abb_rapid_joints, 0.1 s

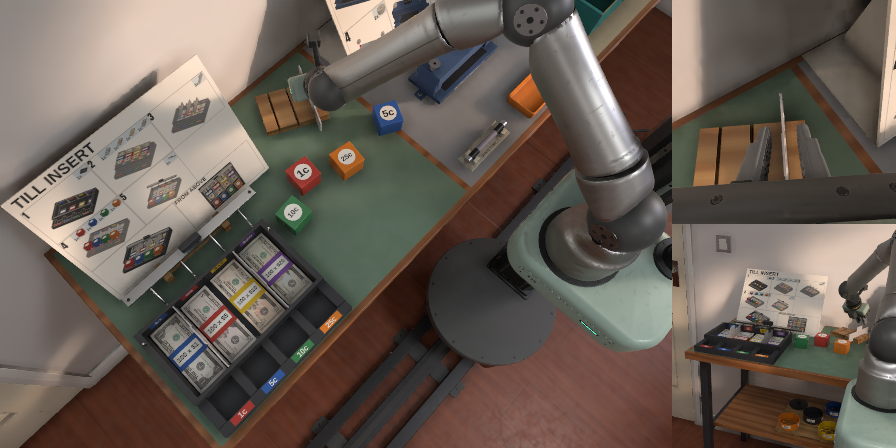R joints 97 49 35 96 -94 49 -68, 145 -656 92, -30 -60 -74, -89 45 0, 24. Torso joints 521. Base. Camera 590 -143 1038, -24 -23 -94, -70 71 1
MoveAbsJ [96.6,48.5,35.3,96.2,-93.9,49.0,-67.8], vmax, fine, tool0;
g_MoveTo 24.3;
Set_torso [521.3];
Set_base [0.0,0.0,0.0];

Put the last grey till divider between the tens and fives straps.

MoveAbsJ [96.4,48.9,35.1,96.0,-94.3,48.8,-67.6], vmax, fine, tool0;
Set_base [0.1,0.0,0.0];
